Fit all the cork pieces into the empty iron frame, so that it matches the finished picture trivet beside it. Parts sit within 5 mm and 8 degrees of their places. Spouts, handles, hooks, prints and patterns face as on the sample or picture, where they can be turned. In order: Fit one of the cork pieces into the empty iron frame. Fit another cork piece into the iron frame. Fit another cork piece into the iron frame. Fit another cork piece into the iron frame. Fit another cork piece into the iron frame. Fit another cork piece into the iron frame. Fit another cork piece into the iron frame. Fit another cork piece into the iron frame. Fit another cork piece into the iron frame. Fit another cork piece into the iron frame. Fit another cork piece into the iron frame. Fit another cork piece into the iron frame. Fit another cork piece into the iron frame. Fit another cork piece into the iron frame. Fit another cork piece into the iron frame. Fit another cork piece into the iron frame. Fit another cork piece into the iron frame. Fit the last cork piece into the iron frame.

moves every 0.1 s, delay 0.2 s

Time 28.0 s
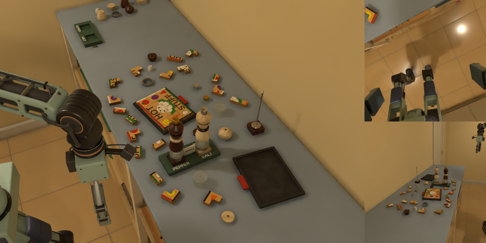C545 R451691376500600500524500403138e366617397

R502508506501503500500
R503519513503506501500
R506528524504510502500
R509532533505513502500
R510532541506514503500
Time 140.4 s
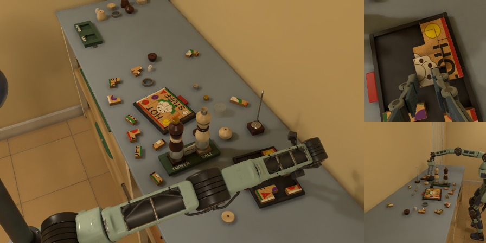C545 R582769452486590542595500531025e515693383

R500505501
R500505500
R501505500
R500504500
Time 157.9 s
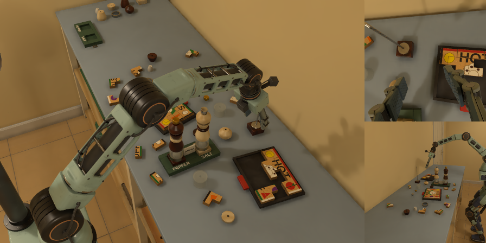C545 R562731484526592528563506423067e476646413

B500531500
B500533500
B500535500
B501536500
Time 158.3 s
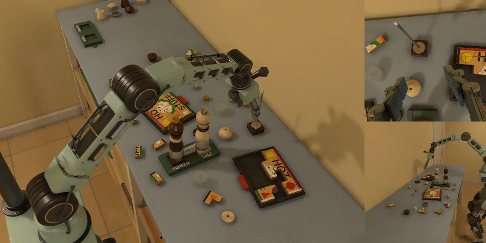C545 R557731496526592528563506423067e470646426

B501537500
B500537500
B500538500
B500539500
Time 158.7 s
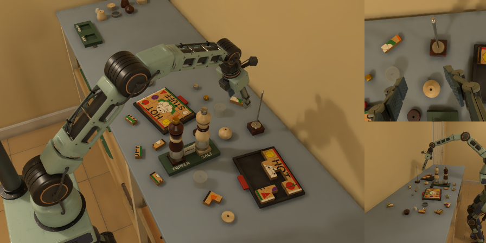C545 R550731511526592528563506423067e463646440

B500540499
B500540499
B500540500
B500540500
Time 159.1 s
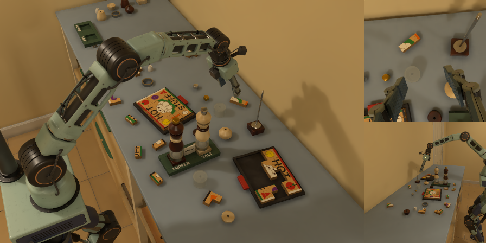C545 R542731526526592528563506423067e455646455

B500541500
B500541500
B500541500
B500540500
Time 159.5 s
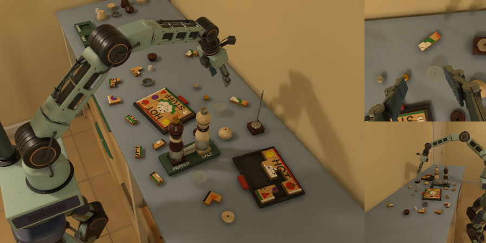C545 R535731542526592528563506423067e448646471

B500539500
B500539500
B500539500
B500538500
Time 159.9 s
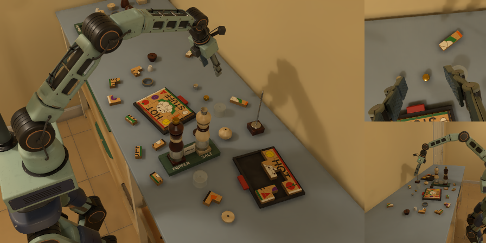C545 R527731558526592528563506423067e440646487

B500537500
B500536500
B500535500
B500535500
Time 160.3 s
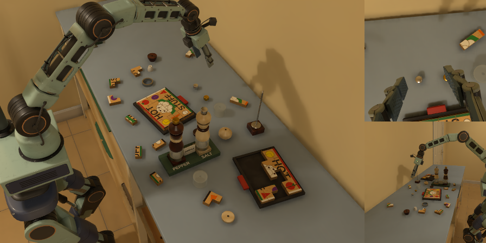C545 R520731572526592528563506423067e433646502

B501534500
B501532500
B500530500
B500528500
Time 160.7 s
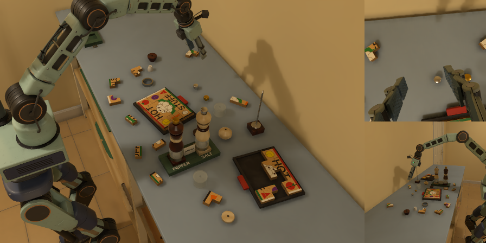C545 R514731586526592528563506423067e427646515

B500527500
B500526500
B500524500
B500522500
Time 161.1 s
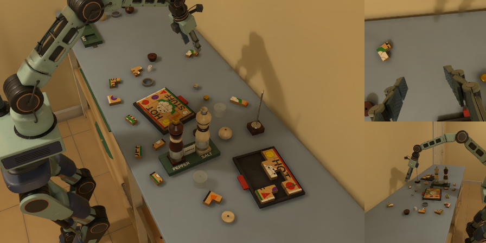C545 R509731597526592528563506423067e422646526

B500520500
B500518500
B500516500
B500514500
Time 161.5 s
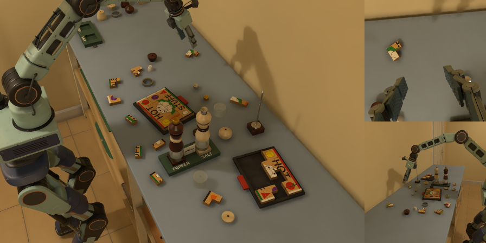C545 R505731605526592528563506423067e418646534

B500512500
B500510500
B500508500
B500506500
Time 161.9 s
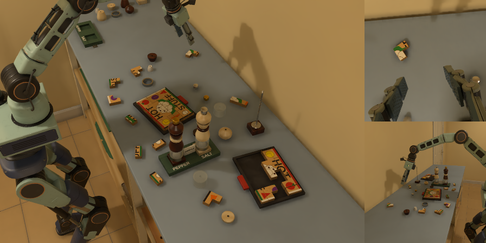C545 R502731609526592528563506423067e415646539

B500504500
hold
hold
hold
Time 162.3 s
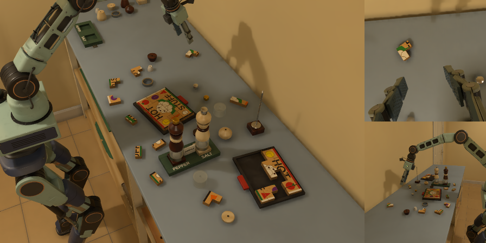C545 R502731611526592528563506423067e415646540

R502508507501498499500
R505516516501495498500
R509524528502492497500
R512527539503490496500
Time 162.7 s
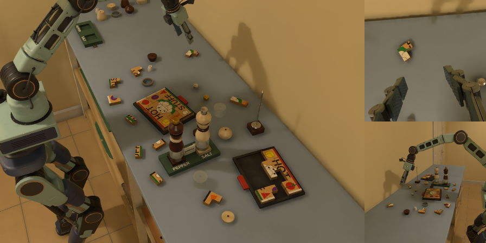C545 R503734614526592530566505425067e416649541

R514527546504489495500
R516526548504489494500
R515528545504489494500
R513532540504489494500
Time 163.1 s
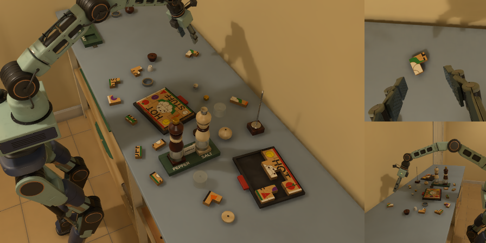C545 R509746632527589538577504436067e424666550

R509531528504492494500
R506527516503494495500
R503519508503496497500
R502514504502497498500
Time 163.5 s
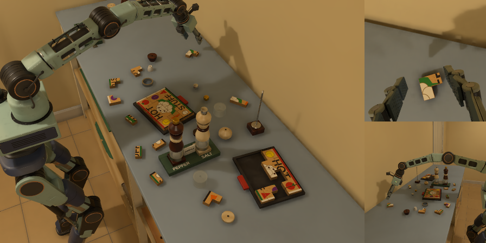C545 R512759645528585545585500447067e428684556

hold
R500502500
hold
hold
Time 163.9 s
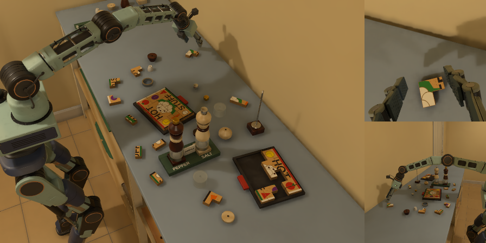C545 R513762646528584547586500449067e429686556

R501507498
R501514497
R501521497
R500522498
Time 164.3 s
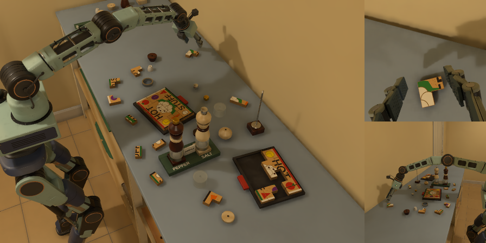C545 R513766645528584547586500449067e430687555

R500520499
R500513500
R500506500
hold
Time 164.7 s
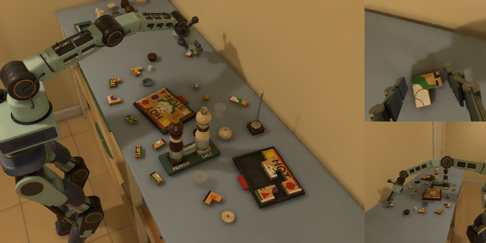C545 R513773645528584547586500449067e430691555

hold
R500500500499501500479
hold
R499500501500500500500
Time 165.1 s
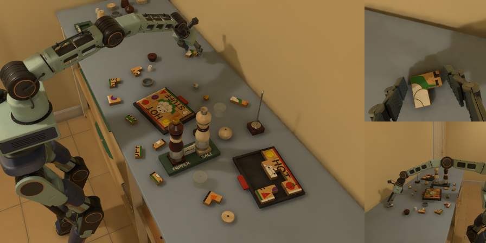C545 R513774645528584547586500449065e430691556

R500500500
hold
hold
hold
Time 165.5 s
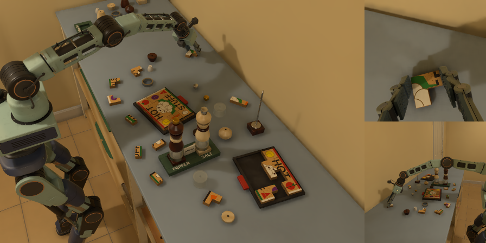C545 R513774645528584547586500449051e430691556

hold
R500494500
R500486500
R500476500
R500471500
R500474500
R500482500
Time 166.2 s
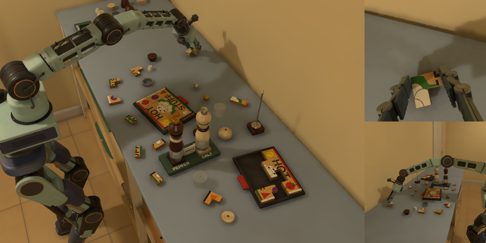C545 R513766645528584547586499449051e429686555

R500491500
hold
hold
hold
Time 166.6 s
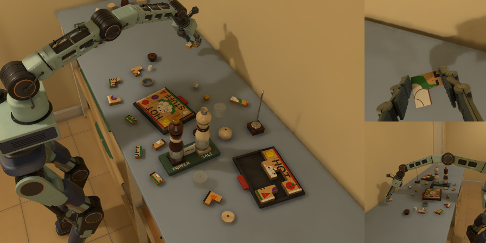C545 R513760645528584547586500449051e429684555

hold
B500497500
B500493500
B500489500
B500485500
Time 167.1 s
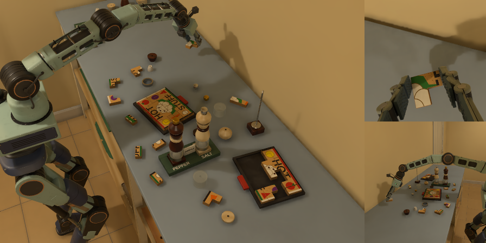C545 R514760644528584547586499449051e429684554

B500481500
B500479500
B500476500
B500473500
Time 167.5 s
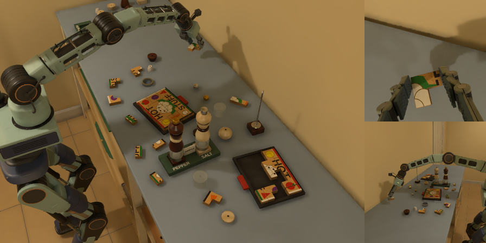C545 R517760637528584547586499449051e433684547

B500470500
B500468500
B500466500
B500464500
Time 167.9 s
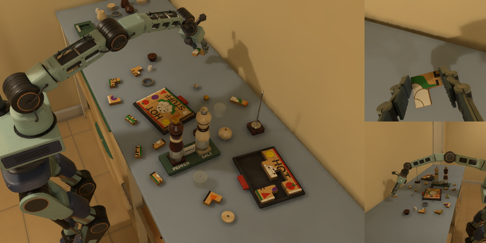C545 R523760625528584547586499449051e438684536

B499462500
B499462500
B500462500
B500461500
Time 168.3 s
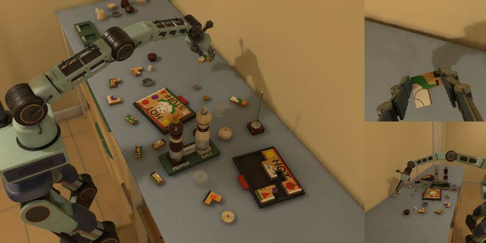C545 R530760611528584547586500449051e445684521

B500461500
B500462500
B500463500
B500464500
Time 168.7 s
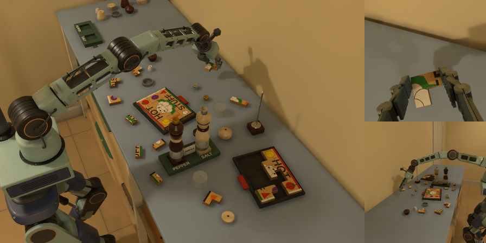C545 R538760594528584547586500449051e452684506

B500465500
B500467500
B500470501
B500472501
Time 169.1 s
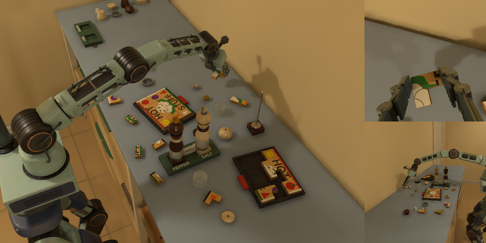C545 R543760582528584547586500449051e459684492

B500475500
B500478499
B500481500
B500484500
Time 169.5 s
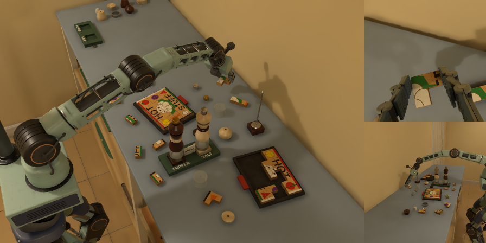C545 R548760572528584547586500449051e464684482

B500488500
B500492500
B500496500
hold
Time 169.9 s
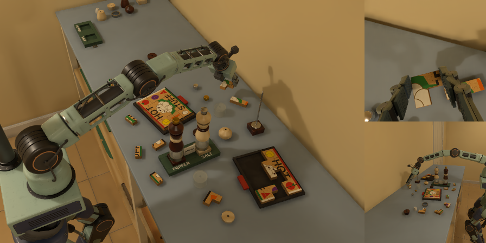C545 R551760567528584547586500449051e466684477

hold
R501500492500505500500
R503500483499510500500
R505499475499513501500
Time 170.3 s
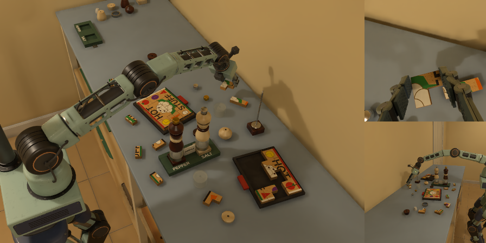C545 R551760566529584546585500447051e466682477

R505500471499516501500
R506500467499518500500
R505499466499519500500
R505499466499519500500
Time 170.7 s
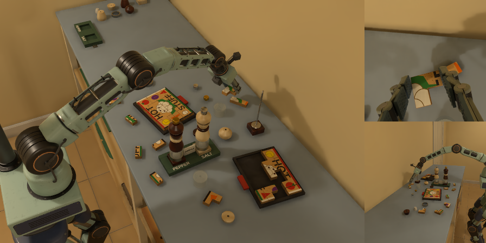C545 R553760553539584538570500429051e462670475

R505500465499519500500
R505499466499518501500
R505499465499518501500
R505499465499519500500
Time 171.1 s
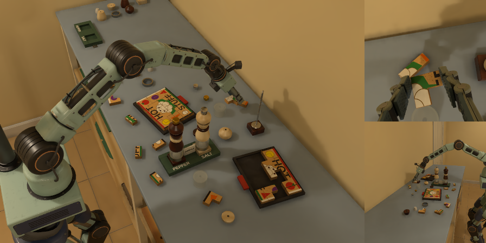C545 R555759539547584525548500412051e456663476

R505499465499519500500
R505498465499518501500
R505499465500518501500
R505500465500519500500
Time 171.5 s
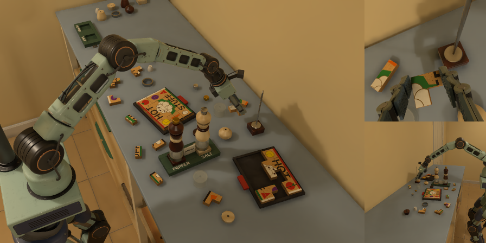C545 R557758523552585511522499402051e451660479

R505500465499519500500
R506500465499518500500
R507500465500518500500
R506500465500518500500
